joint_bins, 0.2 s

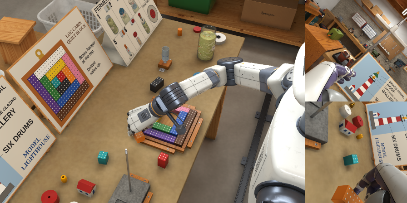R joints 51 36 -60 118 34 -78 11, 535 -85 88, 29 -25 -92, 64 77 -1, 13, tips 15 27 124, 16 66 125, 7 44 67, -9 40 60, -21 40 54. L joints -5 19 51 124 80 -63 49, 454 422 256, 65 -76 -6, -76 -65 -3, 96, tips 15 12 123, 21 -106 124, 4 -106 125, -13 -107 122, -28 -104 102. Torso joints 659. Base. Camera 197 569 1043, 27 -62 -74, -92 -39 0

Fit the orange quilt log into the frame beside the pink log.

122 169 137 139 174 164 78 0 128 128 128 128 128 128 128 128 126 128 128 127 128 129 127 128 128 128 127 129 128 127 255 128 128 128 128 128 128 128 128 128 128 128 128 128 128 128 128 128 128 128
